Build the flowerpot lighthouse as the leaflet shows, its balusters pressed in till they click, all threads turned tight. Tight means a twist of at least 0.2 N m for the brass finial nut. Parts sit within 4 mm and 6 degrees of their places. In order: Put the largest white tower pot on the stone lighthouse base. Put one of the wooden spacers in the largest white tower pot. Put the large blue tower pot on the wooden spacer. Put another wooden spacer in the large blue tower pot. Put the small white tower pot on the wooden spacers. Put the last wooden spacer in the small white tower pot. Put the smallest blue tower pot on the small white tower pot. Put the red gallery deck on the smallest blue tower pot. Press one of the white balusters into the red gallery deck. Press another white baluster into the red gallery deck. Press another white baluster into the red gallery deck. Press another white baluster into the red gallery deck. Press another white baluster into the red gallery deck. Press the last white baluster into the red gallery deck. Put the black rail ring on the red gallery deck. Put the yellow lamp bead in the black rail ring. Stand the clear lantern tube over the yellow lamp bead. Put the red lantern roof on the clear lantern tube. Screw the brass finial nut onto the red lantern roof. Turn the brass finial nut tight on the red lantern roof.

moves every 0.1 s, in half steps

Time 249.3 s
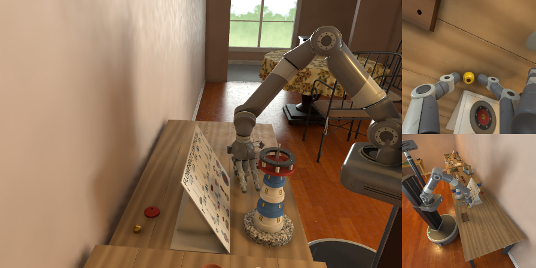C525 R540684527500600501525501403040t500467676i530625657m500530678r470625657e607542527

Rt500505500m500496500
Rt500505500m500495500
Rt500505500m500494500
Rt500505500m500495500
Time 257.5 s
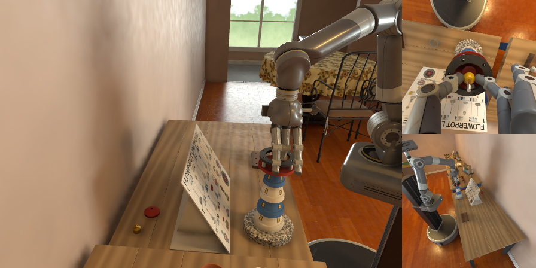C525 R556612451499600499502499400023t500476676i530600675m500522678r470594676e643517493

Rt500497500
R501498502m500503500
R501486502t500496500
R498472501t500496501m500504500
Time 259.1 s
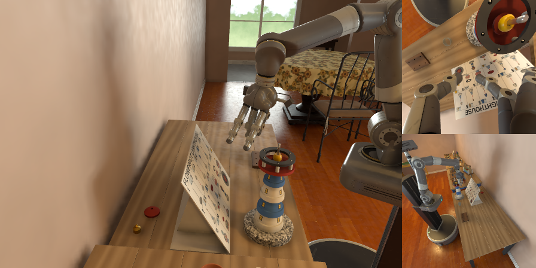C525 R543612482492600506440500420028t500473675i530622660m500525678r470622659e642518496

R529578548505532504500
R540584539505528504500i500502498
R544588532505524504500r500504496
R549586527502522503500
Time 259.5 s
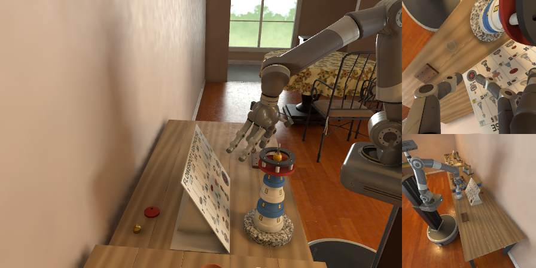C525 R549628490491599510425500434028t500473675i530625657m500525678r470622660e644517496

R549588524501520502500
R548588523503518501500
R549586520504516502500
R547584516504516502500
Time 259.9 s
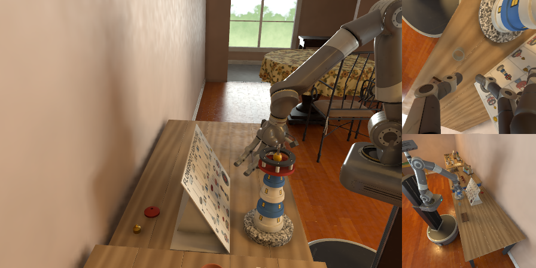C525 R561650496492599514415500447028t500473675i530625657m500525678r470622660e642518497

R543576514503514501500
R533568513501512502500
R525558511501508502500
R518546508500506500500
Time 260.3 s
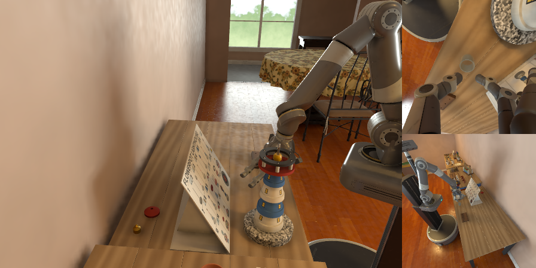C525 R569665499492598516410500456028t500473675i530624657m500525678r470622660e635520499

R508536502
R503526501
R500512500
hold
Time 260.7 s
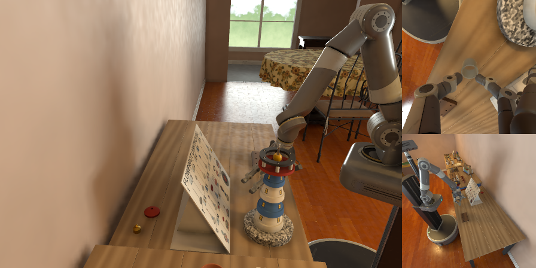C525 R570671500493599515410500457028t500473675i530624657m500525678r470622660e630522500

hold
R500500500
Rt500495500m500505500
Rt500486500m500513500
Rt500483500m500516500
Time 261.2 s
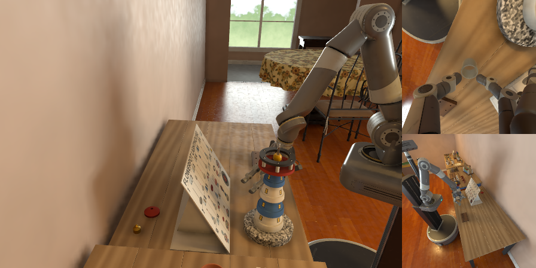C525 R570671500493599515410500457036t500469676i530624657m500529678r470622660e630522500

Rt500487500
Rm500507500
hold
hold
hold
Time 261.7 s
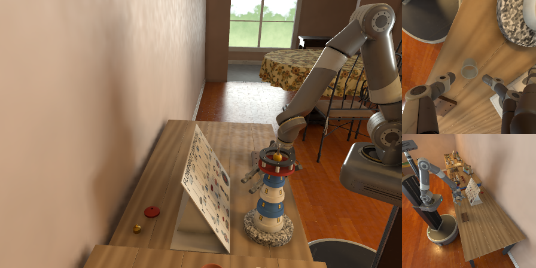C525 R570671500493599515410500457061t500457676i530624657m500541678r470622660e630522500

R501516502
R501532502
R501532502
R502522499
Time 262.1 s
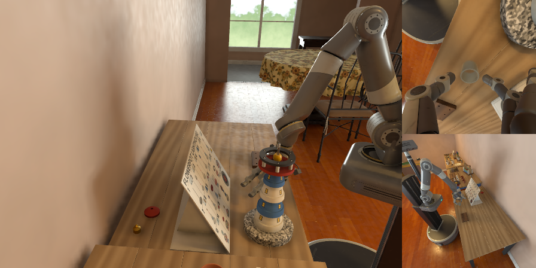C525 R570676500493599515410500457061t500457676i530624657m500541678r470622660e625524501

R503510501
R501504502
R500500500
hold
Rt500504500m500496500r500503497
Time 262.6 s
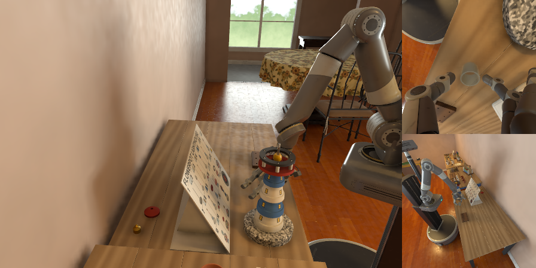C525 R570678500493599515410500457061t500457676i530624657m500541678r470622660e624524500

Rt500505500m500495500
hold
Rt500505500m500495500
Rt500505500m500495500
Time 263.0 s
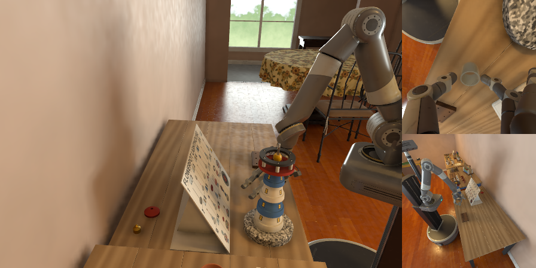C525 R570678500493599515410500457052t500461676i530624657m500537678r470621660e624524500

Rm500495500
Rt500505500m500495500
Rt500505500m500495500
Rm500495500
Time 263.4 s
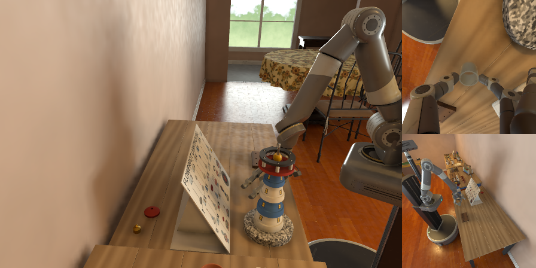C525 R570678500493599515410500457042t500466676i530624657m500531678r470621660e624524500

Rt500501500m500498500
Rt500503499i500496503m500493498r500501499
Rt500506498i500493506m500489497r500497503
Ri500493506m500490497r500493506
Rt500507498i500492506m500489497r500492506
Ri500492506r500492506
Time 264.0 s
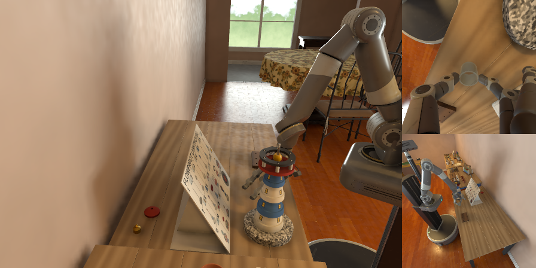C525 R570678500493599515410500457040t500467675i530617663m500530678r470615665e624524500

Ri500492506r500494504
Ri500492505r500495504
R500498500i500492505
R500482500i500492505r500496502
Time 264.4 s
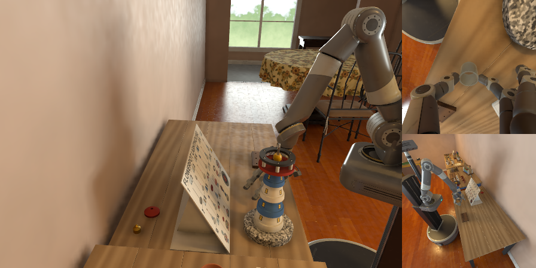C525 R570678500493599515410500457040t500467675i530607670m500530678r470608670e624524500

R500464500i500492505
R495446496
R489432493i500496502r500495502
R484418489r500494503
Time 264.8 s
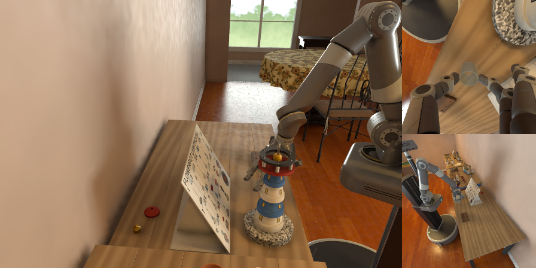C525 R568664499492598516410500457040t500467675i530599675m500530678r470602673e634520499

R479406484
R478400483i500499500r500494503
R477398481
R477398481i500498501
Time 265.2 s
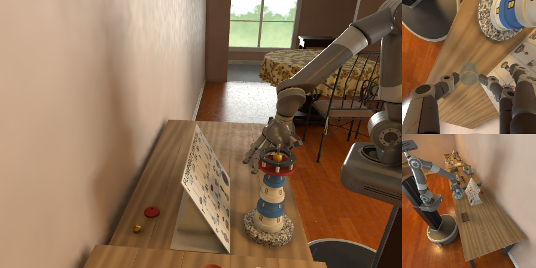C525 R564642495492598515410500457040t500467675i530598675m500530678r470596676e648516495

R476398479i500497501r500498501
R477398477502498499500
R479398473
R481400467500496500500
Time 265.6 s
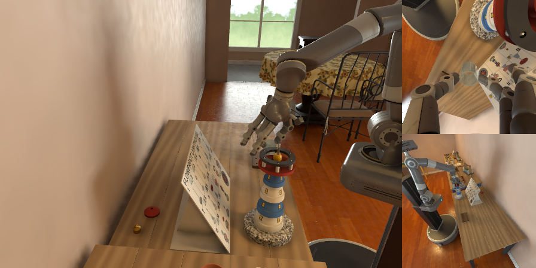C525 R559619489492598516411500455040t500467675i530595676m500530678r470595676e655515491

R480402463500494500500
R484406454499492498500
R490412443501490497500
R494418434502488499500
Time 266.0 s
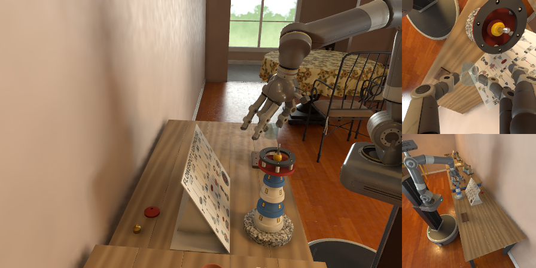C525 R557599478491598515414500449040t500467675i530595676m500530678r470595677e658515490

R495424429500486500500
R497432420500486500500
R500446414500484500500
R502480413500482500500
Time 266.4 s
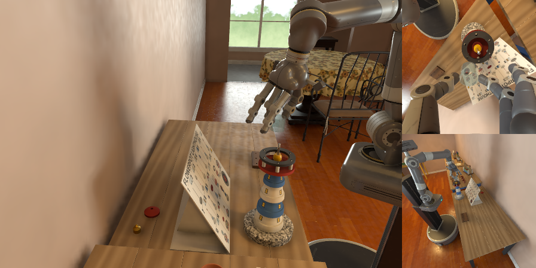C525 R556585459489598514421500439040t500467675i530595676m500530678r470595676e655515489

R503516419500484500500
R502550452499490498500
R501570486
R500568500
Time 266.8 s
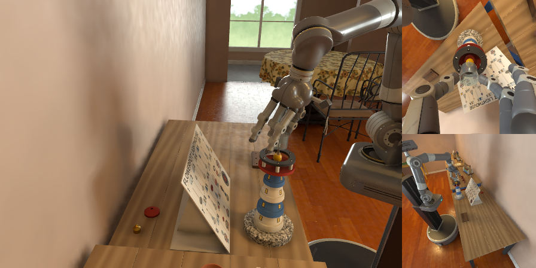C525 R557597451489598514425501434040t500467675i530595676m500530678r470595677e650516489

R501556502
R501540502
R501526502
R500512500
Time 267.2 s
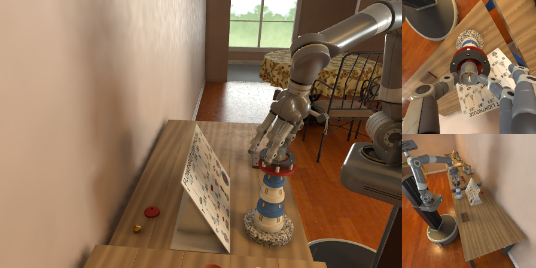C525 R557605451489599513425500434040t500467675i530595676m500530678r470595677e649516489

R500504500
hold
hold
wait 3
R498502501501500502500
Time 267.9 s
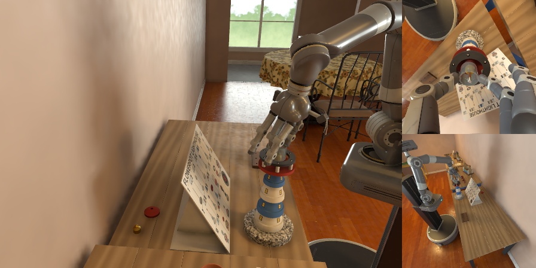C525 R557605451489598513425500434040t500467675i530595676m500530678r470595677e649516489

R497506499499500503500
R497510499
R498510501
R500508500
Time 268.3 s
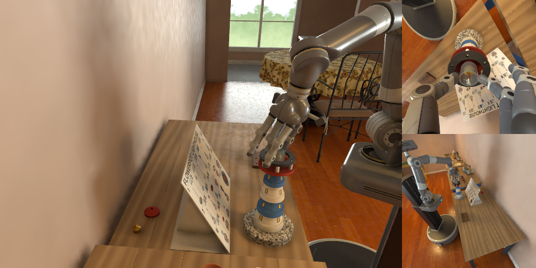C525 R556607451488598513425499434040t500467675i530595676m500530678r470595677e649516489

R500508500
R500508500
R500508500
hold
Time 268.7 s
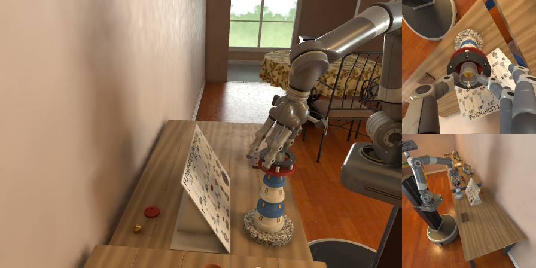C525 R556609451488598513425499434040t500467675i530595676m500530678r470595677e648516489

R502502499
hold
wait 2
Rt500503500m500495499
Rt500499500m500499500
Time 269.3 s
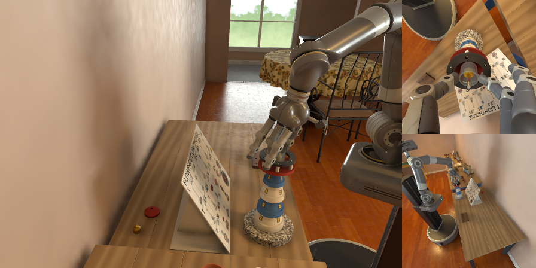C525 R556609451488598513425499434040t500467676i530595676m500530678r470595677e648516489

Rt500498500m500502500
Rt500497500m500503500
Rt500496500m500504500
Rt500495500i500509496m500505500r500508496
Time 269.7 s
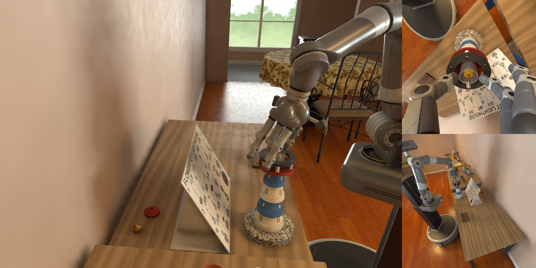C525 R556609451488598513425499434047t500463676i530595676m500534678r470595676e648516489

Ri500519490r500517491
Ri500523486m500503500r500519489
Ri500519487r500516489
Rr500512491
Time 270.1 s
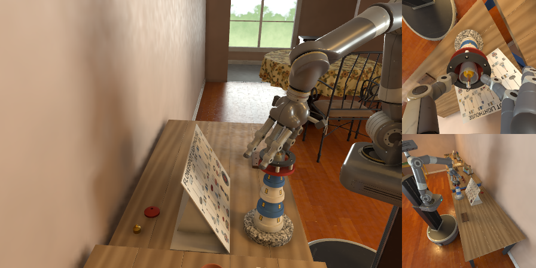C525 R556609451488598513425499434053t500460676i530619662m500537678r470615665e648516489

R500492500i500507494r500511491
R500478500i500504496
R501458502
R499442503i500504496r500502498
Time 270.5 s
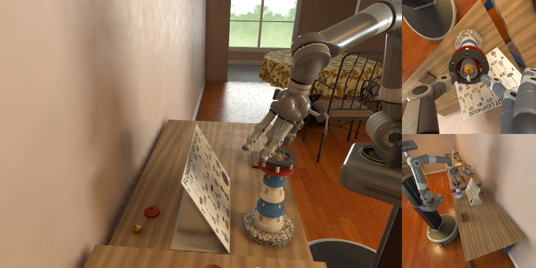C525 R556603451488598513425499434054t500460676i530620661m500537678r470624658e650516489

R500434500i500503497
R500434500
R500444500
R500456500i500503497
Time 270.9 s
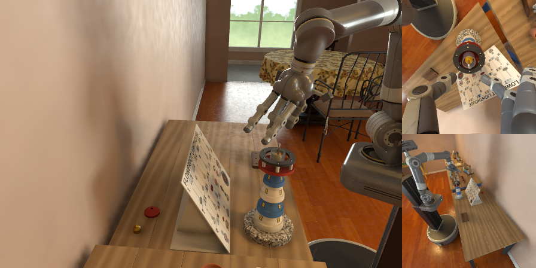C525 R556589451487598513425499434054t500460676i530619662m500537678r470624657e652516489

R500472500
R500488500i500503497
Ri500503497
Ri500506494
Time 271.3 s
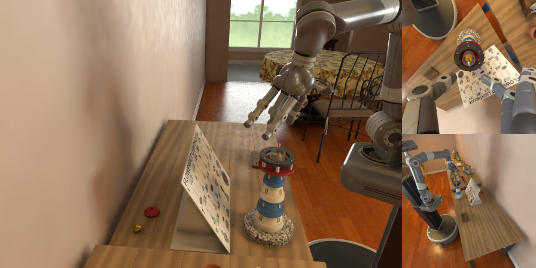C525 R556587451488598513425499434054t500460676i530617663m500537678r470624657e652516489

hold
R500496500
R500488500e500488500
R500474500e501472502
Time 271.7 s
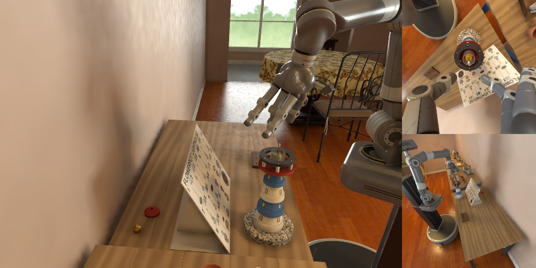C525 R556585451488598513425499434054t500460676i530619662m500537678r470624657e652515489

R500462500e501460502
R501452502e500458500
R500450500e502458499
R500452500e500458500
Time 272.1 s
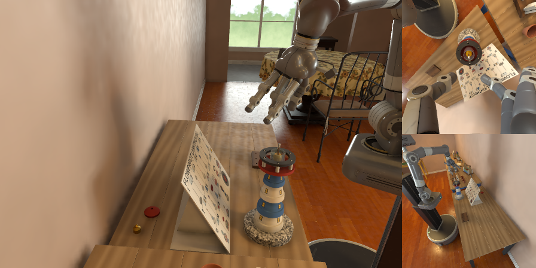C525 R556574451488598513425499434054t500460676i530619662m500537678r470624657e652506489

R500456500e500458500
R498460501e500458500
R500458500e501458502
R500458500e501458502
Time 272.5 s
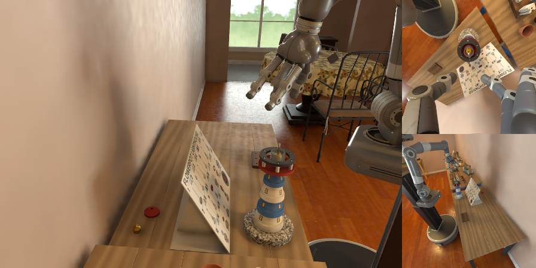C525 R556565451488598513425499434054t500460676i530619662m500537678r470624657e652497489

R501458502e501458502
R502460499e500458500
R500460500e502458499
R500460500e502458499
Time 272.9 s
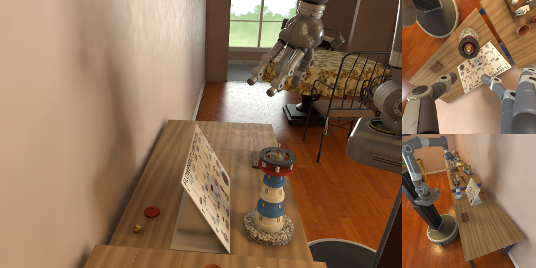C525 R556556451488598513425499434054t500460676i530619662m500537678r470624657e652487489

R500466500e501458502
R500480500e501468502
hold
hold
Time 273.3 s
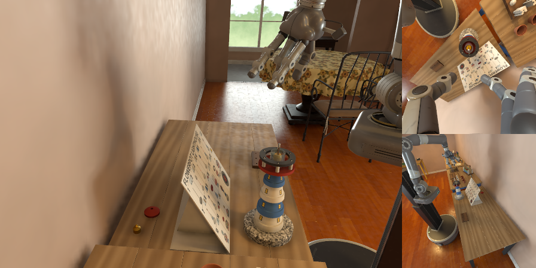C525 R556552451488598513425499434054t500460676i530619662m500537678r470624657e652481489

hold
hold
hold
B502500501
B509500506
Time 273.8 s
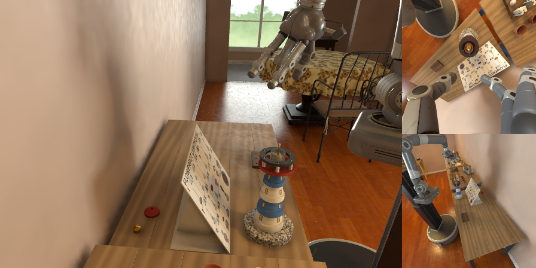C525 R556552451488598513425499434054t500460676i530619662m500537678r470624657e652481489

B522500515
R497500502500500500500 B536501525
B547501532
B555502536
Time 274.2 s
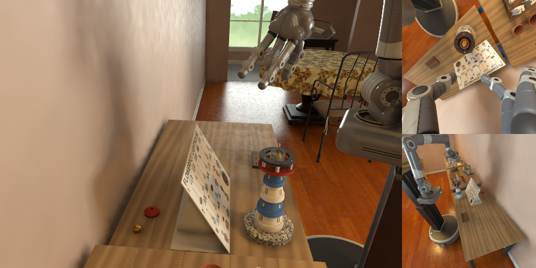C525 R547552450486598512429499429054t500460676i530619662m500537678r470624657e639481495

R500500500 B559502540
B560502541
B557502538
B552502535
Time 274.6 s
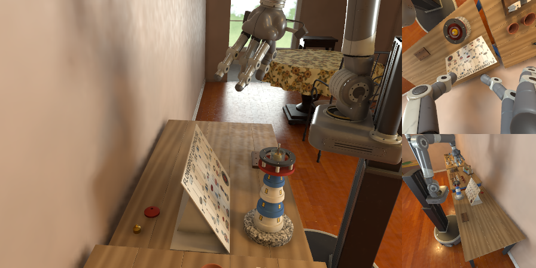C525 R529552448485598510439499421054t500460676i530619662m500537678r470624657e616481503

B543501529
B532501521
B518501513
R503498501
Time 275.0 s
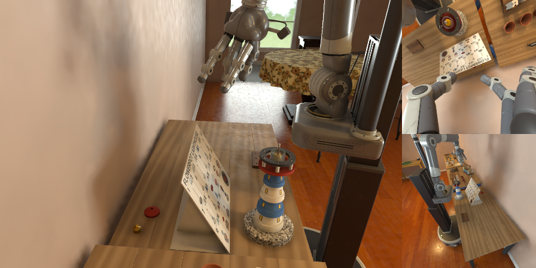C525 R520552445485598509444499417054t500460676i530619662m500537678r470624657e602481507

hold
hold
hold
Ri500505496 B500500500
